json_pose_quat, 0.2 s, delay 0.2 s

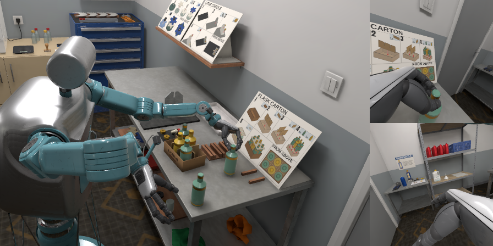R 456 -308 221, 77 -15 -61, -19 -98 0, 96, tips 15 -12 123, 21 106 124, 4 106 125. L 744 112 138, 8 -81 -58, -100 -10 0, 16, tips 15 -29 124, 21 -59 126, 4 -60 126. Base. Camera 387 -973 872, 11 86 -49, 99 -8 8
{"right": {"position": [0.456, -0.308, 0.221], "rotation": [0.043, 0.895, -0.084, 0.437], "gripper": 0.096, "thumb": [0.015, -0.012, 0.123], "index": [0.021, 0.106, 0.124], "middle": [0.004, 0.106, 0.125]}, "left": {"position": [0.744, 0.112, 0.138], "rotation": [0.311, 0.657, -0.596, 0.340], "gripper": 0.016, "thumb": [0.015, -0.029, 0.124], "index": [0.021, -0.059, 0.126], "middle": [0.004, -0.060, 0.126]}, "base": [0.000, 0.000, 0.000]}

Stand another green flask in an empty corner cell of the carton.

{"left": {"position": [0.714, 0.126, 0.209], "rotation": [0.287, 0.693, -0.557, 0.358], "gripper": 0.001, "thumb": [0.016, -0.045, 0.120], "index": [0.020, -0.047, 0.122], "middle": [0.004, -0.054, 0.124]}}
